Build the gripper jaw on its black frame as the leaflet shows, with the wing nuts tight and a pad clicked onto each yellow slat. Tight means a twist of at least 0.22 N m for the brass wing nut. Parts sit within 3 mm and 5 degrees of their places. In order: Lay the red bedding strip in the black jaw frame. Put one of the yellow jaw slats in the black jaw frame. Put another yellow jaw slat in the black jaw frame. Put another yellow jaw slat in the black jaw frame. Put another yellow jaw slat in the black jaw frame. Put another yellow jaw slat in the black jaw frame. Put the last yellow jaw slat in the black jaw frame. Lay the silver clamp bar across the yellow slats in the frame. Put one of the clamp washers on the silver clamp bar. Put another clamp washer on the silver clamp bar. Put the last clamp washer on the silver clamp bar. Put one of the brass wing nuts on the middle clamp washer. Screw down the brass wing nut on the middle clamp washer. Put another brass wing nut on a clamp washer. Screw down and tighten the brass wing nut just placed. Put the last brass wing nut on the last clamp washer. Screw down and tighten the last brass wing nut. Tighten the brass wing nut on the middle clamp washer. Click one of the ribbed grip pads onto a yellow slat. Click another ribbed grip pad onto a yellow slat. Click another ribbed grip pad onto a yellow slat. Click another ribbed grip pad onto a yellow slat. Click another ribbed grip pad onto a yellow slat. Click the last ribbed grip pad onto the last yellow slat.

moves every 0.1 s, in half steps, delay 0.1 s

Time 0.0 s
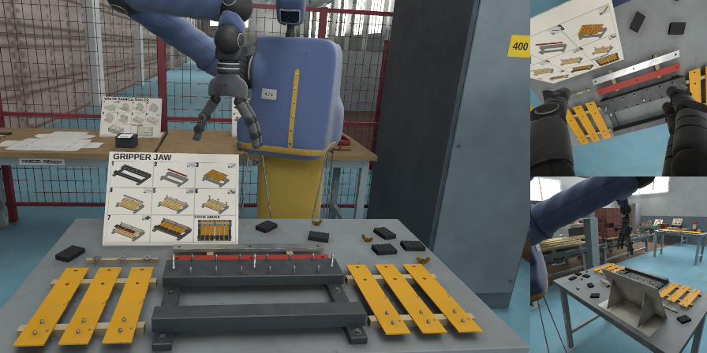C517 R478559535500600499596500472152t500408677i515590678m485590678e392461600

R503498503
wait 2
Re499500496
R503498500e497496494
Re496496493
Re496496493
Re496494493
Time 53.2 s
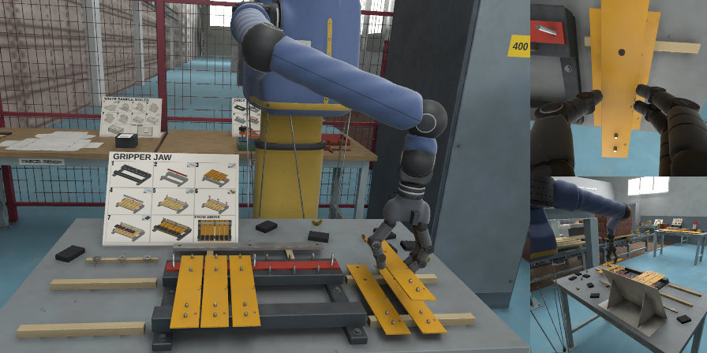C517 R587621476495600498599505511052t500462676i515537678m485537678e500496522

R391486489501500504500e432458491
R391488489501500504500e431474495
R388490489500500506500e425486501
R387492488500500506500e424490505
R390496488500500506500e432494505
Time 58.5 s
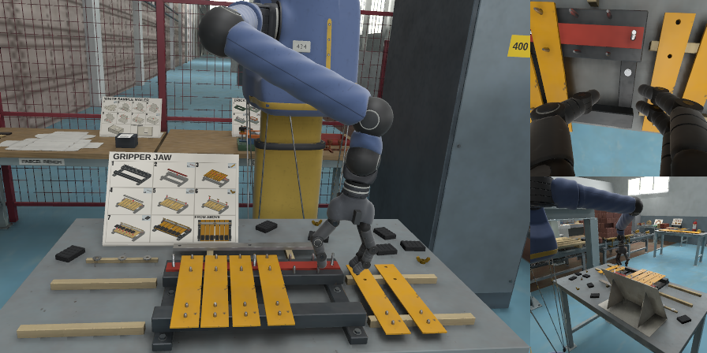C517 R556620473491600499599509511063t500457676i515542678m485542678e478489521

R605514518500500494500
R605518518499500493500
R603522516499500493500
R597530516500500494500e585534515
R592536513500500494500e588534518
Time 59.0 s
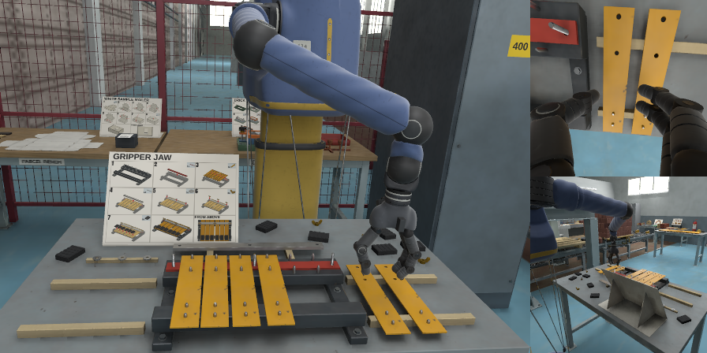C517 R584626476496600499599504511063t500457676i515542678m485542678e500497522

R568538509499500496500
R542538509499500496500
R517522506
hold
hold
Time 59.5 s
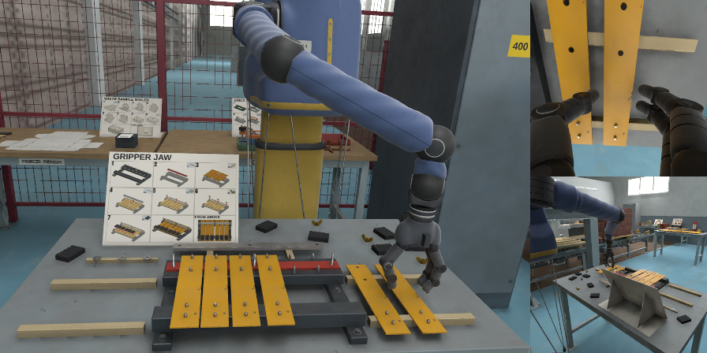C517 R600635478499600500599501511063t500457676i515542678m485542678e514504526

hold
R503498503
hold
R503500503
hold
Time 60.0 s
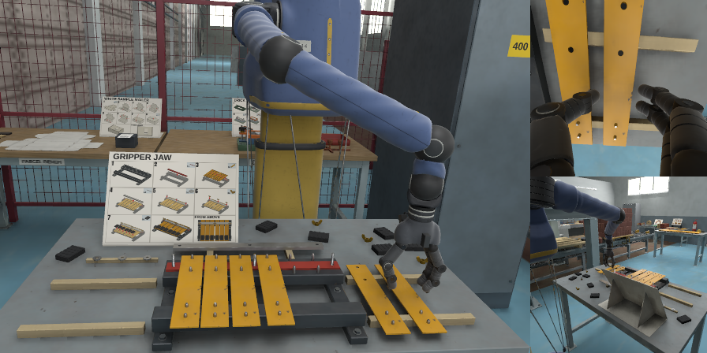C517 R600635478500600500599500511063t500457676i515542678m485542678e514504526

hold
hold
R501508504
R501520504
R501530501
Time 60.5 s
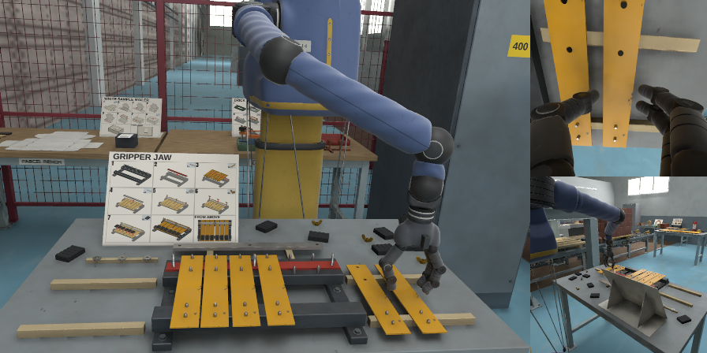C517 R600637479500600500599500511063t500457676i515542678m485542678e514505526

R503530500t500504500i500496500m500496500
R503518503i500495500m500495500
R501506504t500504500i500495500m500495500
Rt500499500i500495500m500495500
Ri500495500m500495500
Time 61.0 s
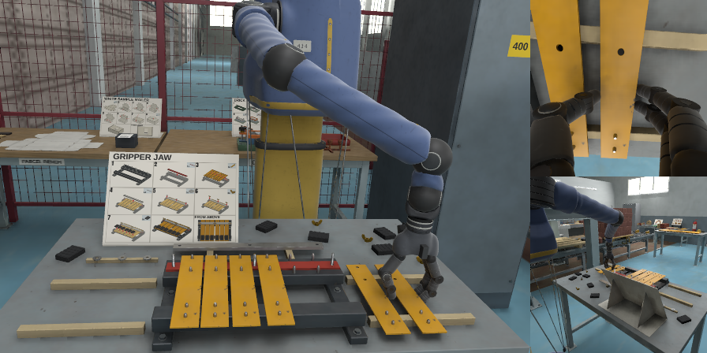C517 R600643478500600500599501511056t500459676i515538678m485538678e516509527

Rt500504500i500498500m500498500
Rt500513498i500493498m500493498
Rt500520496i500488497m500488497
Rt500521495i500486497m500486497
Rt500521495i500484497m500484497
Ri500484496m500484496
R500496503
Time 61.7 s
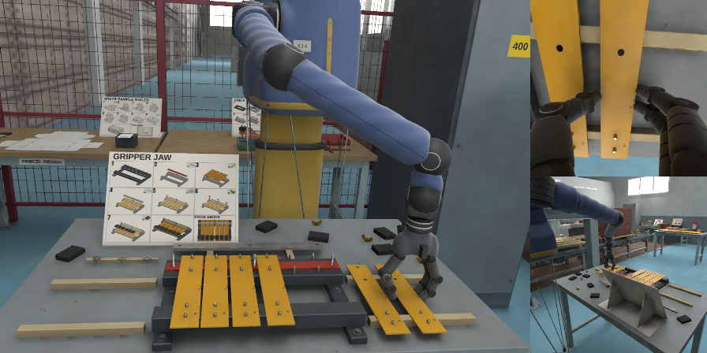C517 R600643478500600500599500511052t500461676i515536678m485536678e516509527

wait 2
R500484503
R500470503
R501462501
R497456503499500501500
R486446500
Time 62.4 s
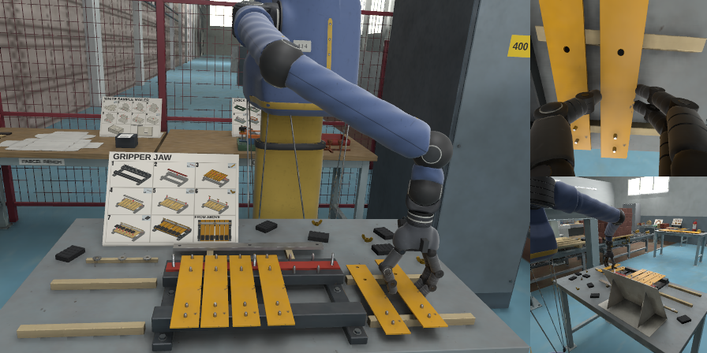C517 R600638478500600499599501511052t500461676i515536678m485536678e514506526

R472436497500500503500e476460487
R445436495500500506500e460456486
R424440491500500506500e445460484
R408452490500500506500e431468487
R405462489500500506500e434474490
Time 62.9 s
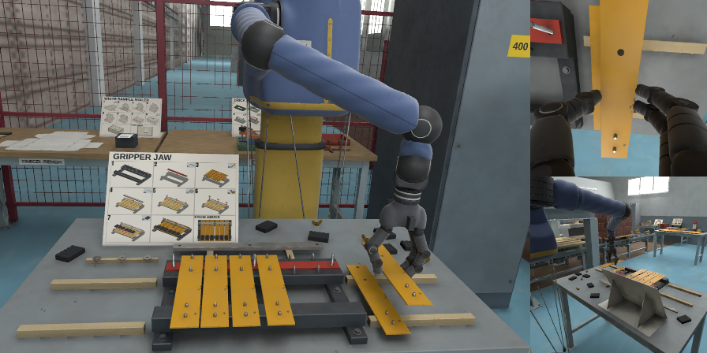C517 R586623477496600498599504511052t500461676i515536678m485536678e502496522

R402472489501500507500e438478494
R401478488501500507500e438482497
R400486489501500507500e439488498
R400490489500500506500e438490500
R401494488499500507500e439492504
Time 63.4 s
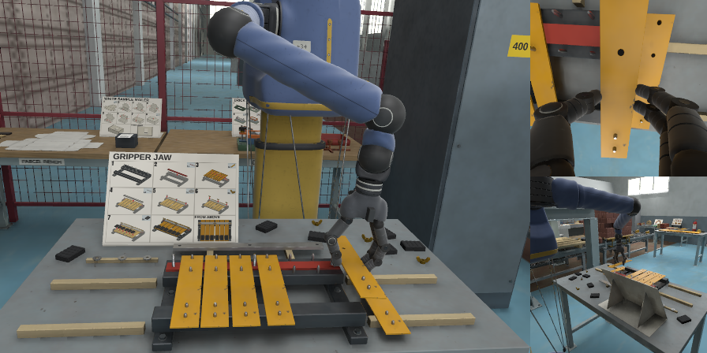C517 R559619473491600498599509511052t500461676i515536678m485536678e481489521

R401500488499500507500e443494505
R407512491500500506500e448504507
R414520492500500506500e456510507
R438526494500500506500e479518504
R463528497e496520501
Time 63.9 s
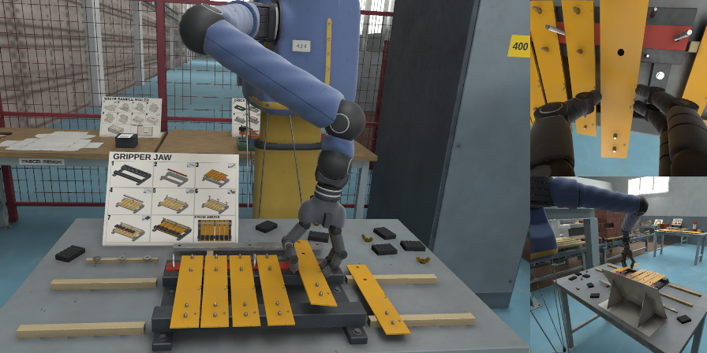C517 R534623470486599498598514511052t500461676i515536678m485536678e465488523

R486518503500500503500
hold
hold
hold
R501496501
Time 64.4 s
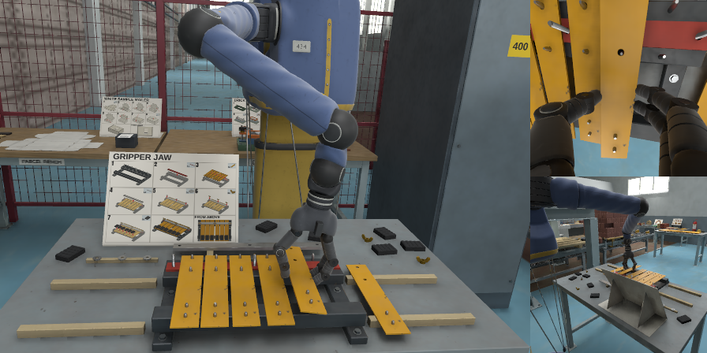C517 R530627470485599498598515511052t500461676i515536678m485536678e463490523

R503498500
R504502501500500503500
R503504503499500504500
R503506503499500504500
R501506504
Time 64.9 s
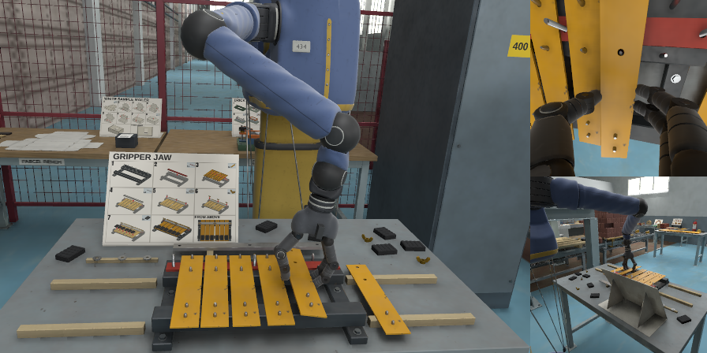C517 R530629470483599498598517511052t500461676i515536678m485536678e465491523

R501506504
R500506503
hold
hold
hold
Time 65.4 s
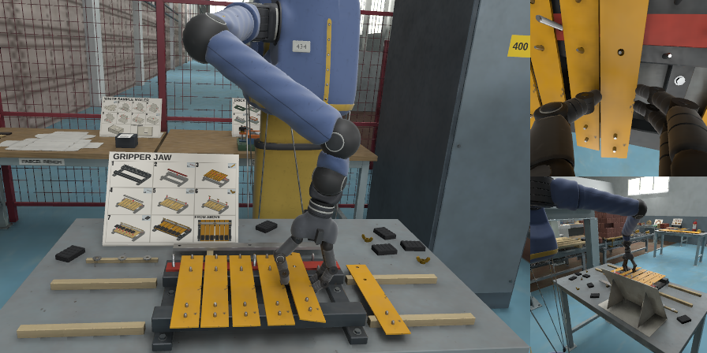C517 R530631470482598498598518511052t500461676i515536678m485536678e466493523

hold
R503496503t500516496i500488497m500488497
Rt500505499i500496499m500496499
Rt500499500i500501500m500501500
Rt500498500i500502500m500502500
Rt500497500i500503500m500503500
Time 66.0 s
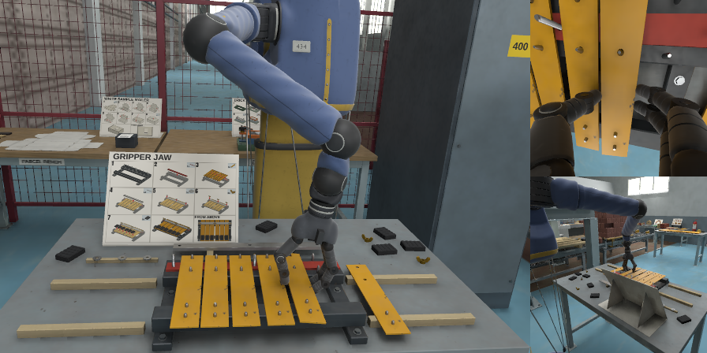C517 R531631470483598498598518511054t500460676i515537678m485537678e467493523

R500498503i500504500m500504500
Ri500504500m500504500
Ri500503500
Rt500499500
hold
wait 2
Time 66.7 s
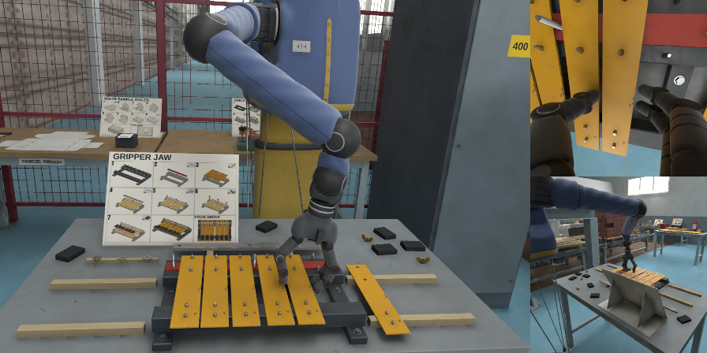C517 R531631470482598498598518511062t500457676i515542678m485541678e467493523

R501480501
R503464503
R520456506501500499500
R540462509501500496500
R568474512500500494500e537496495
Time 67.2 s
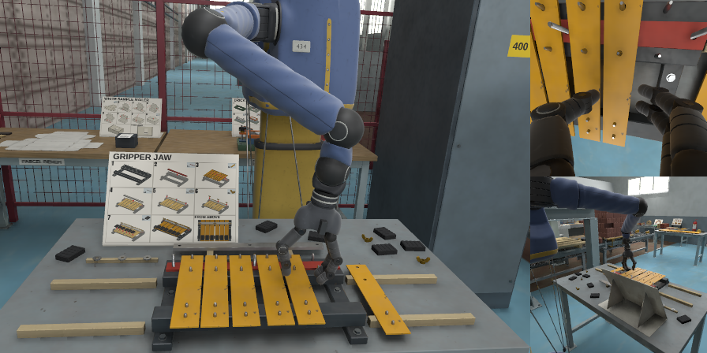C517 R533625470484599498598517511062t500457676i515542678m485541678e466490523

R589486513501500493500e554504495
R602494515500500492500e562514495
R603502516501502490500e558522499
R600512516501500490500e564528499
R597520516501500490500e564532502
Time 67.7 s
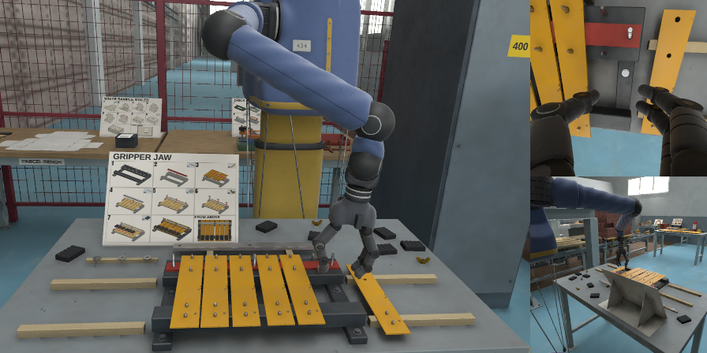C517 R558623473491600499599509511062t500457676i515542678m485541678e478491521

R592528516499500490500
R582536515499500490500
R556544512500500492500
R531538506
R513524504499500496500
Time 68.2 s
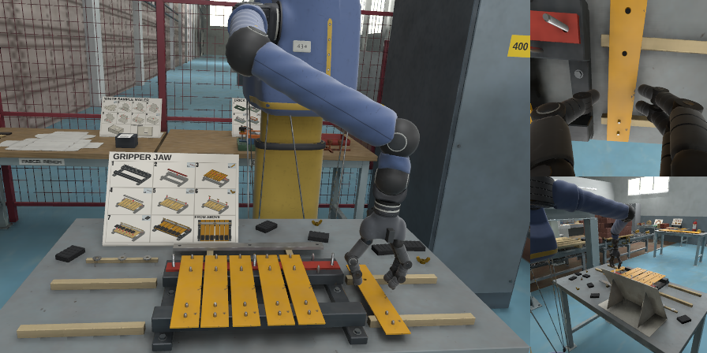C517 R578633476498600500599502511062t500457676i515542678m485541678e493500522

hold
hold
hold
R500508503
R501520501
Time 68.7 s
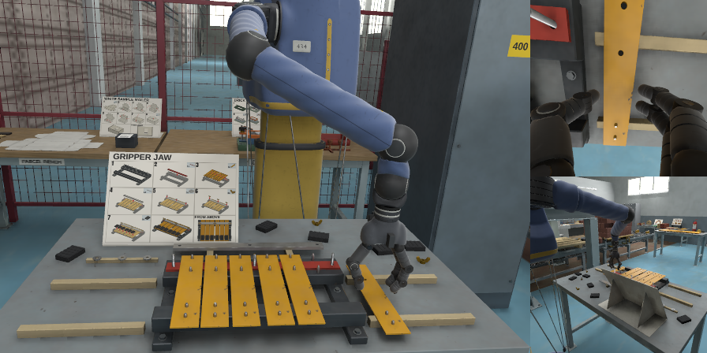C517 R579635476500600499599500511062t500457676i515542678m485541678e493502523

R501530504
R501530504t500504500i500496500m500496500
R500520503t500505500i500495500m500495500
Rt500505500i500495500m500495500
Rt500499500i500495500m500495500
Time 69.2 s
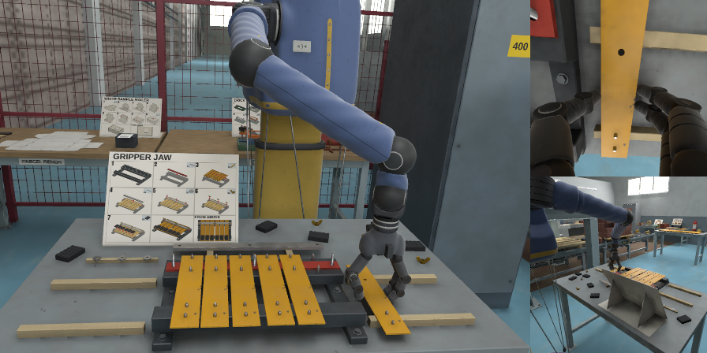C517 R579642476500600499599500511056t500460677i515538678m485538678e495507524

Rt500503500i500498500m500498500
Rt500511498i500492499m500492499
Rt500519495i500487497m500487497
Rt500521494i500485496m500485496
R503498503t500521494i500484496m500484496
R503496503
R503484503
R501472501e507486496
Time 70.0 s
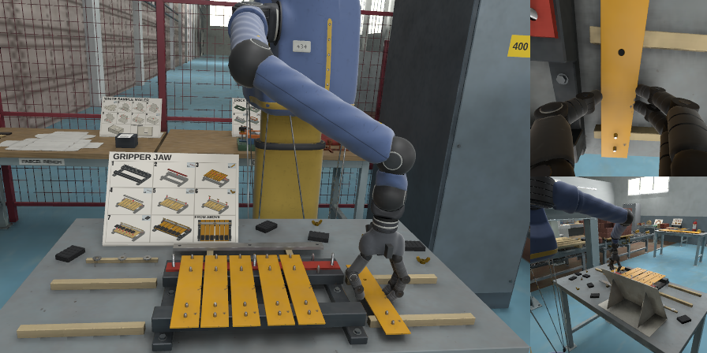C517 R579642476500600499599500511052t500462676i515536678m485536678e495507524

R501462501e503474494
R499456501499500501500e500474494
R493442501499500504500
R482428498500500506500
R459422495500500508500
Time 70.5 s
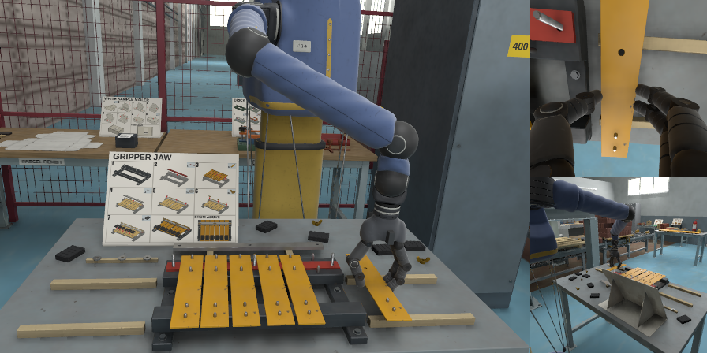C517 R578631476498600498599502511052t500462676i515536678m485536678e493500522

R434430492500500511500
R418444488500500511500
R408466487501500510500e453472498
R408494490500500508500e459488498
R417516490499500510500e470506501
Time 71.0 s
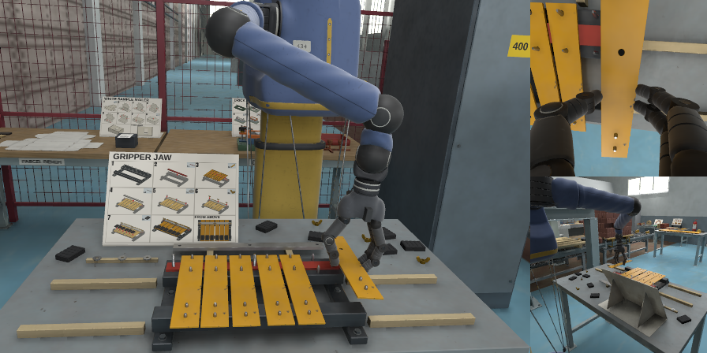C517 R557619473490599498599510511052t500462676i515536678m485536678e480489521

R442530493500500508500e493520501
R473534498500500506500e510524501
R491524503e514520500
hold
R503492503499500501500
